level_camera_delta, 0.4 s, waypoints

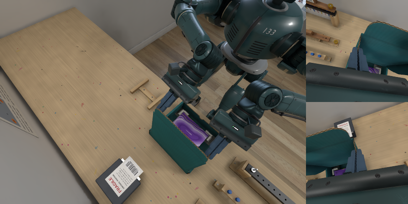R 53 466 232, -55 71 -44, -63 -1 78, 2. L 192 470 91, -46 70 -55, -76 0 64, 2. Base. Camera 710, 5 88 48, 100 -5 0

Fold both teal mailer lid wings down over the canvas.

R499500500499500500512 L501501499501499500512 B500500500
